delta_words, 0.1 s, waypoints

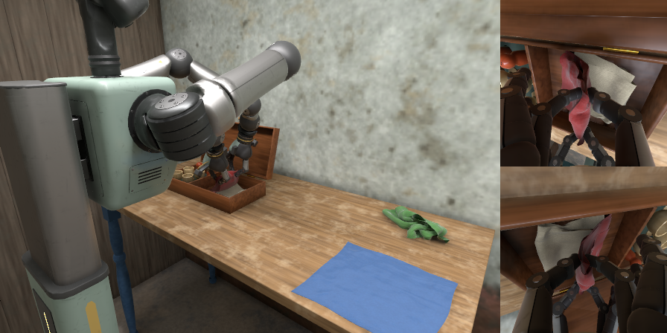R -131 431 1121, -2 87 49, -79 -32 52, 0, tips 0 -11 144, 23 78 145, 0 6 144, -23 77 145. L -69 428 1196, -27 94 21, 71 34 -62, 0, tips 0 11 143, 23 -77 146, 0 -7 144, -23 -84 143. Base. Camera 520, -1 32 95, 100 2 0

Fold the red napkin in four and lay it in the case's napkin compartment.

R right 10 down 14 near 8 tipaway 1 ccw 1 tipleft 1t500507496i500500501m500492496r500500500 L right 10 down 15 near 8 tipaway 1 tipleft 1 close 1t500484492i500500500m500523487r500495496 B500500500
